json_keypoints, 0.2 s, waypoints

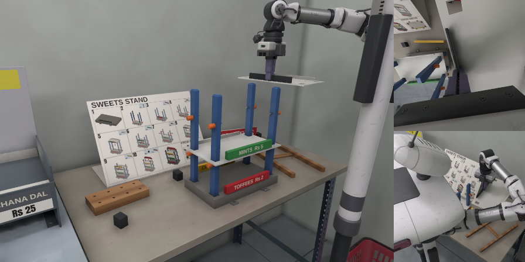R 567 184 345, 0 0 -100, 52 -86 0, 3. Base. Camera -376 635 457, 93 -18 -31, -19 -98 1
{"arm": {"points": [567.4, 183.4, 464.9, 561.1, 193.8, 344.9, 573.2, 173.8, 344.8]}, "base": [0.0, 0.0, 0.000]}

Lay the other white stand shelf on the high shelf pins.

{"arm": {"points": [546.6, 197.5, 480.9, 540.3, 205.4, 360.9, 553.5, 190.3, 360.9]}, "base": [-0.2, 0.1, 0.000]}
